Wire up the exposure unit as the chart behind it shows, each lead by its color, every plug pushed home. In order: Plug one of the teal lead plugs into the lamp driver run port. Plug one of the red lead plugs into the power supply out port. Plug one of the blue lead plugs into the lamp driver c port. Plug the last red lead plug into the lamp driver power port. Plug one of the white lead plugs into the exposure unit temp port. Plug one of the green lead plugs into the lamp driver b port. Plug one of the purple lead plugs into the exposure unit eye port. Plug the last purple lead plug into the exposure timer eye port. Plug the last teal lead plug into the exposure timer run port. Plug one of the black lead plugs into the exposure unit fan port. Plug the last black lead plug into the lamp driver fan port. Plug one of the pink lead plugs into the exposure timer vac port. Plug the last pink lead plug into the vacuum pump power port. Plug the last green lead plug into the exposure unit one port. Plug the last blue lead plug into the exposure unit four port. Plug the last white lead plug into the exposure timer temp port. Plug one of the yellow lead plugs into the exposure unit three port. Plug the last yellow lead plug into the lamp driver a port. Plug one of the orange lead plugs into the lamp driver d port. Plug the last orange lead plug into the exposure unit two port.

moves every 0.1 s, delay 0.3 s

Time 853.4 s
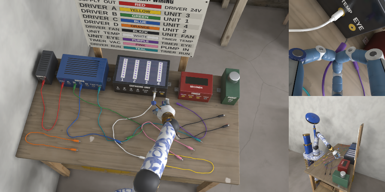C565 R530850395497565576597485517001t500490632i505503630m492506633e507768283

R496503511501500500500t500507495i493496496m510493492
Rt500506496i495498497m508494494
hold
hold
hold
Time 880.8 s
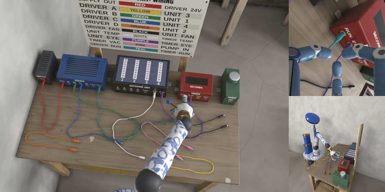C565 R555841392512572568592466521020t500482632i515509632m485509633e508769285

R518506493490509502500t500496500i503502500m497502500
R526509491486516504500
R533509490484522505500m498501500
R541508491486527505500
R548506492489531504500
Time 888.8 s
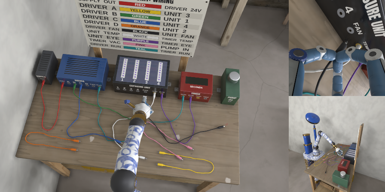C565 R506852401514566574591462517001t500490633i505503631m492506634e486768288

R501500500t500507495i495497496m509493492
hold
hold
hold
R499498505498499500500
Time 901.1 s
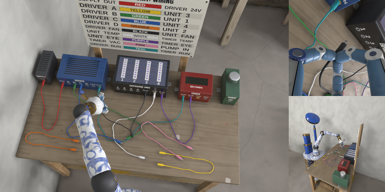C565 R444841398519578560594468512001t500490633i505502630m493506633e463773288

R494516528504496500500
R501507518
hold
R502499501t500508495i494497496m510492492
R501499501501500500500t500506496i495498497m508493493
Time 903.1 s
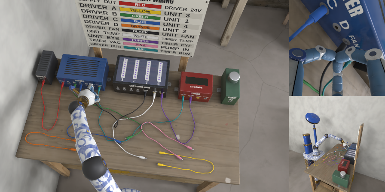C565 R435853417514571569592465518001t500490633i505502630m492506633e456786302

R501500505
R501500508
R501500509
R502500510
R503501511
R503501510
hold
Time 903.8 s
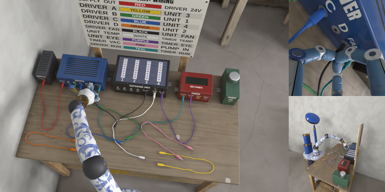C565 R435852419514571569592465518001t500489633i505502630m492505633e456787303

hold
R502501505
R502501502i494497496
R502501501t500506496i497499498m509495493
R501501500t500500499i504503501m501499497
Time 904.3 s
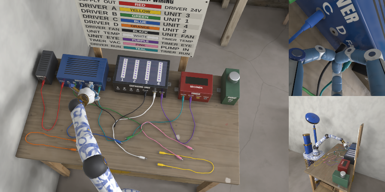C565 R435852419513571569592465518001t500489632i504502629m491505633e456787304

R501501499t500496500i508505503m496502499
R501500498t500495500i509506503m495502499
R500497496i508505503m494503500
R499494493m494503501
R499489488t500497500i504502500m492504501
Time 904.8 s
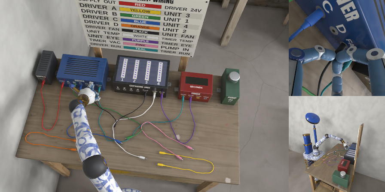C565 R436852419514571569592465518010t500485632i511506632m490506631e456787303

R498484485i502501500m494503501
R497479481m498501501e507485485
R497477479m501500500
R498485486m502499500
R499495496499501499500
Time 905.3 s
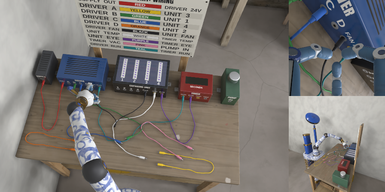C565 R434844411513571569592465518021t500482632i515509632m482510633e457781296

hold
R500500500500500500500
hold
hold
R512500494495504501500t500497500i503502500m498501500
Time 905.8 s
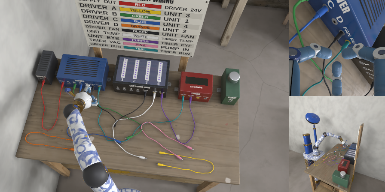C565 R434842408514571569592465517020t500482632i515509632m484509632e458778294

R527500487490509502500m497502500
R540500482486515505500t500497500
R549501478482521507500
R555500475482524508500
R558501473483526509500
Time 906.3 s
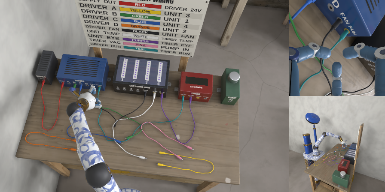C565 R447842401520582554596472506026t500479632i518511632m482511632e463776294

R559501472486526509500
R559501472489526508500
R559500471492526506500
R560499471495526504500
R560499471497526503500
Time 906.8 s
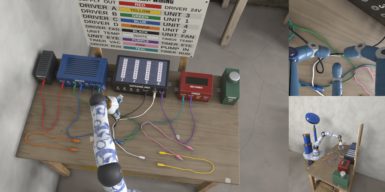C565 R479843385522595521593486466027t500478633i518511632m481511632e474773293

R560499471498526501500
R559500471500526498500
R558500471500526496500
R558501471500526493500
R558503472500526491500
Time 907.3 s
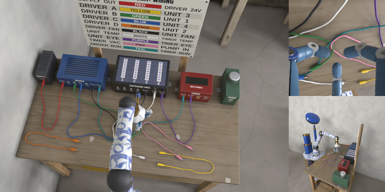C565 R511843369526596507566487426027t500478633i518511632m481511632e483768286

R558506472499526489500
R557511473498525487500
R554517474496524485500
R549520476495523485500
R535524483496516488500
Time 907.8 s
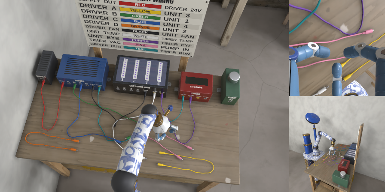C565 R543847353542590489521478405027t500478633i518511632m481511632e487768287

R520525491497509493500
R509516496499504496500
R503505499500501498500
hold
hold
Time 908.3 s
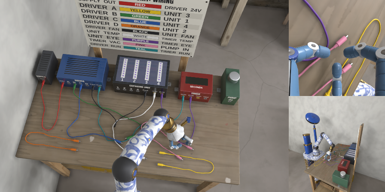C565 R557858346550582474496471404027t500478633i518511632m481511632e486774299

R505503495
R509506490500501500500
R510508490
R508510492
R505510494
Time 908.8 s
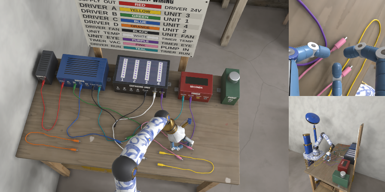C565 R559859343551582473495471404027t500478633i518511632m481511632e486774299

R502509497t500504500i498499500m502499500
R501506499t500506500i496497500m504498500
R500503499
R501502501t500504500i496497500m504497500
R502502503t500503500i496498500m504497500
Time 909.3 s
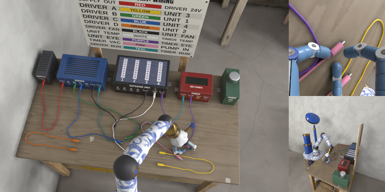C565 R561864341551582473495472404023t500481632i517510633m482510632e487775300

R502502503t500503501i496498500m504497500
R502502503t500503501i496498500m504497500
R502502502t500503501i496498500m504497500
Rt500498501i499500500m504497500
Rt500501499i497498498m503498498
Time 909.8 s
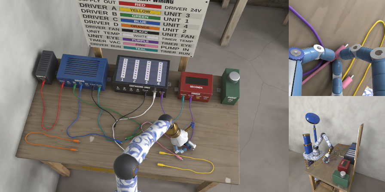C565 R562864342550582473495472404009t500489632i512507633m489507633e487776301

Rt500503498i494496496m505496496
R501499501
R501496501
R501493500i496498498m505496496
R500490500t500503498
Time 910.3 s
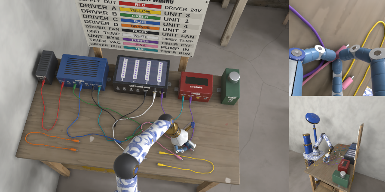C565 R562864342550582473495471404006t500489632i509505631m490507633e487776301

R500488500
R500487500m504497497
R500485500t500503498e504496494
R501485500e504496494
R501491500e502498497
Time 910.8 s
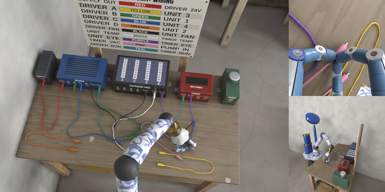C565 R562858342551582473495472404003t500490632i506503629m491506632e487774299

hold
hold
hold
R502492504502495504500t500505498i497498499m506495496
R505485508503488508500t500505497i497498498m506495495
R508482511504482512500t500506497i496498498m507495495
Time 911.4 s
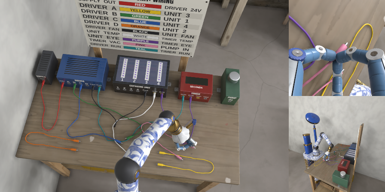C565 R562854342551582473495471404003t500490632i506503629m491506632e488773297

R509481514504477514500m508494494
R511480517503473515500t500507496i495497497m509494493
R513482521502470515500t500508495i494496496m510493492
R515488525501469512500i493496495m511492491
R516492527500468509500
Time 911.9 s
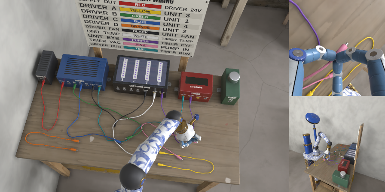C565 R566845350537593494536480409002t500490632i505503629m491507633e497769289

R517497528500467506500
R517502529500467502500
R516505529502467498500
R515507528505468496500
R515508526508469494500
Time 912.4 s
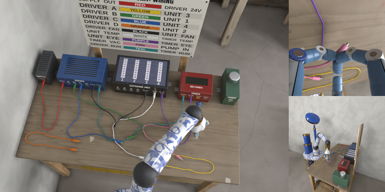C565 R573841363522597509580487442001t500491633i505503630m491506633e509775296

R514510525512469492500
R512513522515471491500
R511514520518473492500
R509513519520475493500
R508512519520478494500
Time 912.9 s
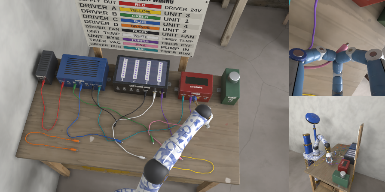C565 R582845379520592534598480495001t500491633i505503629m491506633e518777295

R507511522515486496500
R506511524509493499500
R502507516
R501503505
Rt500507495i494496496m509493492
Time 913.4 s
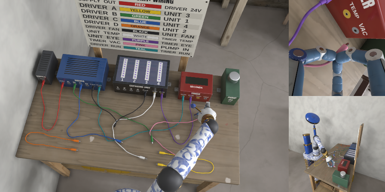C565 R586851391511575565591466523001t500491633i505503629m491506633e531781291

Rt500506496i496497498m508494494
R499500501
R499498505499498500500
R499497509497496500500
R501501508
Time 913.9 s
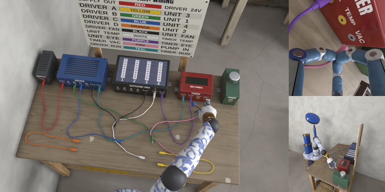C565 R586853394510573567591466523001t500491633i505503630m491506633e532782291

R503504506
R502503505
R501501504
R500499505t500507495i495497497m509494493
R500499506t500508495i494497496m510494492
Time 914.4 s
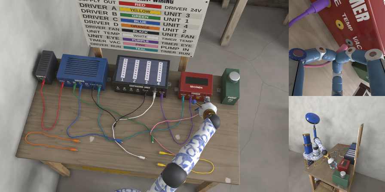C565 R587853397508575565590467527001t500490633i505503630m491506633e534786295

Rt500509494i493496495m511493491
Rt500510494m512493491
hold
hold
hold
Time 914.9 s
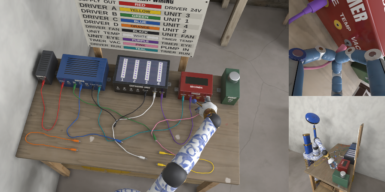C565 R587853398508575565590467527001t500490633i504502630m491505633e534786295

R499501502
R499501498
R499501494
R499500492t500508495i494496496m510493492
R499499494t500507495i495497497m509494493
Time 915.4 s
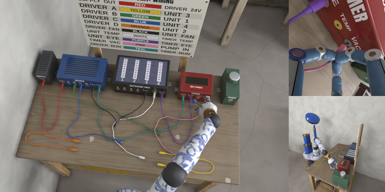C565 R587853398508575565590467527001t500490633i504503630m491506633e533785295

hold
hold
R500500500
hold
hold
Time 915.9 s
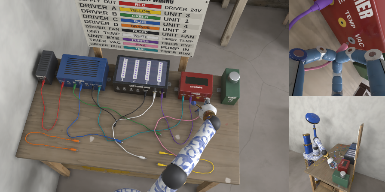C565 R586853395508575566590467527001t500491633i504503630m491506633e533784293

R498496500500501500500
R497493501501502500500
R499497503
R502503504
R502503505
R501500504
R500499504
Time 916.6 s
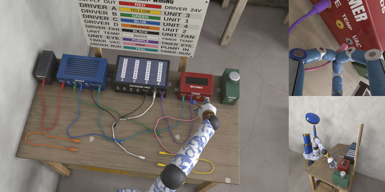C565 R586852396509575566591467525001t500491633i504503630m491506633e532784294

R500500504
R500500503t500508495i494496496m510493493
Rt500509494i493496495m511493491
Ri492495494m512492490
Rt500510493
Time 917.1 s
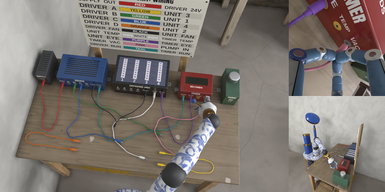C565 R586852398509575566591467525001t500491633i504503630m491506633e533785295

hold
R501501504
R501501507
R501501509
R501501509
R501501511
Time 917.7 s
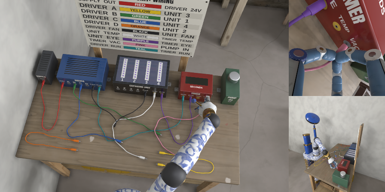C565 R587852399509575566591467525001t500490633i504503630m491505633e533785296

R501501510
R500500509
R500500508
R500500505
R499500502i493496495m513494491
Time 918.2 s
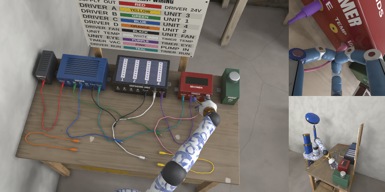C565 R587852400509575566591467526001t500489633i504502630m490504633e533787297

R499500501t500507495i497498497m509496493
R499500500t500500498i504502501m502500497
R499500499t500495499i509505502m497502499
R499499498t500494500m496503500
R499497495i507504502m495502500
R499494492m497501500
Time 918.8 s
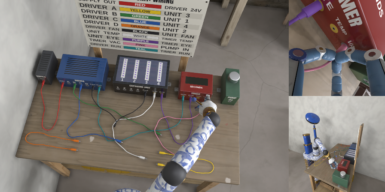C565 R587852400509574566591467525004t500489632i506504630m490506632e533786296

R499489489t500497500i504502501m497502500
R499484485
R498479481
R497477480
R498485487
